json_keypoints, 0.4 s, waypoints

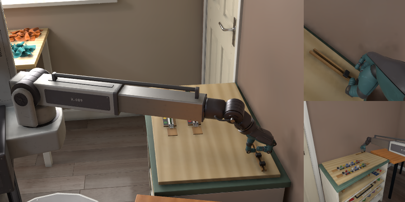R 815 -410 834, 1 0 -100, 97 -23 1, 14, tips 17 25 104, 18 70 106, 6 36 86, -9 31 78, -19 32 70. Base. Camera 101 -1509 1793, 23 84 -50, 96 -29 -3
{"arm": {"points": [814.2, -410.7, 953.5, 799.1, -406.2, 833.4, 831.7, -414.0, 833.7], "thumb": [17.5, 24.7, 103.6], "index": [17.7, 70.4, 105.8], "middle": [6.4, 36.3, 86.5], "ring": [-9.0, 31.2, 78.0], "little": [-18.7, 31.8, 70.1]}, "base": [0.0, 0.0, 0.000]}

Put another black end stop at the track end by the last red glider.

{"arm": {"points": [817.5, -398.8, 934.2, 801.9, -395.3, 814.0, 834.8, -403.2, 814.3], "thumb": [16.9, 25.3, 103.6], "index": [17.7, 69.3, 105.2], "middle": [6.4, 36.4, 86.6], "ring": [-8.5, 31.2, 77.0], "little": [-17.9, 32.3, 69.8]}, "base": [-0.2, -0.2, 0.000]}
